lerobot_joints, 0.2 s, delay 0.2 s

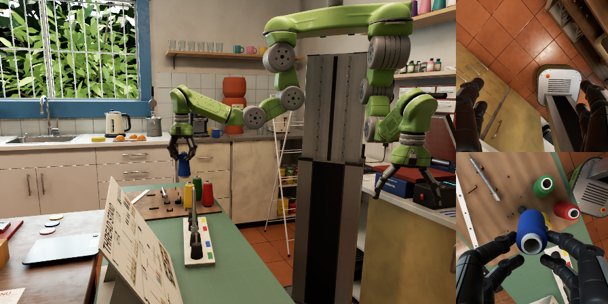R joints 56 -18 69 62 120 147 -44, 300 -529 226, 0 -1 -100, -31 95 0, 35, tips 18 -25 147, 18 26 147, -18 19 145, -18 -19 145. L joints 18 -39 64 90 64 -153 136, 358 287 208, 0 0 -100, 0 -100 0, 126, tips 18 74 147, 18 -74 147, -18 -74 147, -18 74 147. Torso joints 847. Base. Camera 1312 240 484, -86 -47 -18, -48 88 1
{"right_j1.pos": 56.2, "right_j2.pos": -18.3, "right_j3.pos": 68.7, "right_j4.pos": 62.0, "right_j5.pos": 120.4, "right_j6.pos": 146.9, "right_j7.pos": -43.6, "right_grip.pos": 28, "right_thumb_x.pos": 18.2, "right_thumb_y.pos": -25.3, "right_thumb_z.pos": 146.9, "right_index_x.pos": 18.4, "right_index_y.pos": 25.6, "right_index_z.pos": 146.7, "right_middle_x.pos": -18.4, "right_middle_y.pos": 19.0, "right_middle_z.pos": 144.9, "right_ring_x.pos": -18.4, "right_ring_y.pos": -19.5, "right_ring_z.pos": 145.0, "left_j1.pos": 17.9, "left_j2.pos": -38.7, "left_j3.pos": 63.6, "left_j4.pos": 89.6, "left_j5.pos": 63.8, "left_j6.pos": -152.5, "left_j7.pos": 135.9, "left_grip.pos": 100, "left_thumb_x.pos": 18.4, "left_thumb_y.pos": 74.0, "left_thumb_z.pos": 146.6, "left_index_x.pos": 18.4, "left_index_y.pos": -74.1, "left_index_z.pos": 146.5, "left_middle_x.pos": -18.4, "left_middle_y.pos": -74.1, "left_middle_z.pos": 146.5, "left_ring_x.pos": -18.4, "left_ring_y.pos": 74.1, "left_ring_z.pos": 146.5, "t1.pos": 847.4, "forward.pos": 0.0, "left.pos": 0.0, "turn_left.pos": 0.0}

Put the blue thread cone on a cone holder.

{"right_j1.pos": 40.2, "right_j2.pos": -20.8, "right_j3.pos": 80.7, "right_j4.pos": 53.7, "right_j5.pos": 118.0, "right_j6.pos": 150.5, "right_j7.pos": -30.3, "right_grip.pos": 15, "right_thumb_x.pos": 18.2, "right_thumb_y.pos": -17.8, "right_thumb_z.pos": 144.3, "right_index_x.pos": 18.4, "right_index_y.pos": 15.2, "right_index_z.pos": 144.2, "right_middle_x.pos": -18.4, "right_middle_y.pos": 15.6, "right_middle_z.pos": 144.1, "right_ring_x.pos": -18.4, "right_ring_y.pos": -16.1, "right_ring_z.pos": 144.2, "left_j1.pos": 18.0, "left_j2.pos": -38.6, "left_j3.pos": 63.5, "left_j4.pos": 89.7, "left_j5.pos": 63.9, "left_j6.pos": -152.5, "left_j7.pos": 135.9, "left_grip.pos": 100, "left_thumb_x.pos": 18.4, "left_thumb_y.pos": 74.0, "left_thumb_z.pos": 146.6, "left_index_x.pos": 18.4, "left_index_y.pos": -74.1, "left_index_z.pos": 146.5, "left_middle_x.pos": -18.4, "left_middle_y.pos": -74.1, "left_middle_z.pos": 146.5, "left_ring_x.pos": -18.4, "left_ring_y.pos": 74.1, "left_ring_z.pos": 146.5, "t1.pos": 847.5, "forward.pos": 0.0, "left.pos": 0.1, "turn_left.pos": 0.0}
